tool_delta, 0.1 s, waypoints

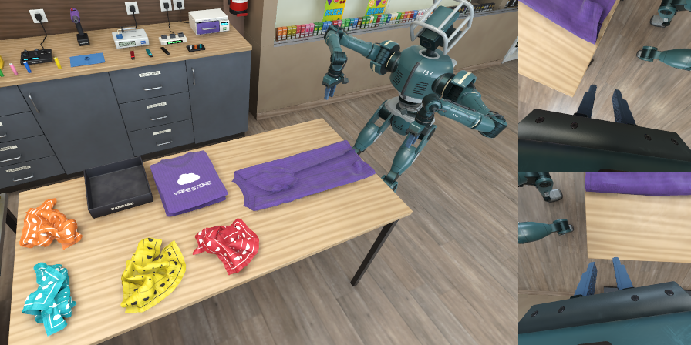R 420 880 1440, 0 100 1, -76 1 -65, 30. L 734 878 1077, -1 100 -1, 76 1 66, 30. Base. Camera 1102, 4 72 70, 100 -6 0

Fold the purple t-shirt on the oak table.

R500500499500499500500 L500500499499501500500 B512540460
